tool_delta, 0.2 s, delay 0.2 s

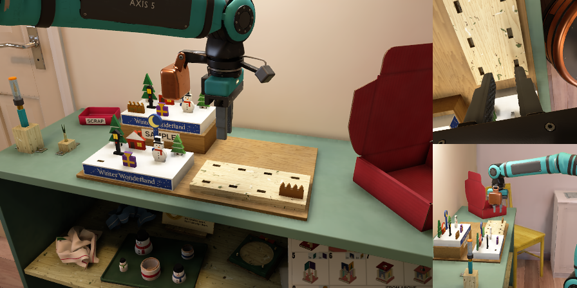R 15 302 670, -1 100 1, -32 0 -95, 24. Camera 454, 0 45 90, 100 1 0

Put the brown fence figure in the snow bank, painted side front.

R605511537500501500500
